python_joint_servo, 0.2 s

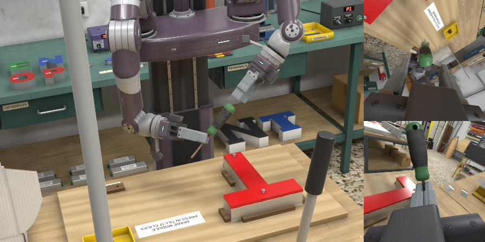R joints 20 60 58 75 -67 -91 -42, 433 -104 1075, 67 74 -7, 66 -56 50, 5. L joints -5 43 2 113 72 45 -16, 438 7 1186, 0 -67 -74, 67 -55 49, 59. Torso joints 966. Base. Camera 1752 -547 1854, -85 25 -46, 30 95 -5
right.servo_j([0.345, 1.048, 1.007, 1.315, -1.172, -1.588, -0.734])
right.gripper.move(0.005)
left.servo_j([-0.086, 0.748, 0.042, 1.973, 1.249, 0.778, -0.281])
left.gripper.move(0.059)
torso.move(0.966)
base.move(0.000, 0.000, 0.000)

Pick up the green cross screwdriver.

right.servo_j([0.345, 1.048, 1.007, 1.315, -1.172, -1.589, -0.734])
right.gripper.move(0.000)
left.servo_j([-0.084, 0.749, 0.041, 1.972, 1.245, 0.779, -0.279])
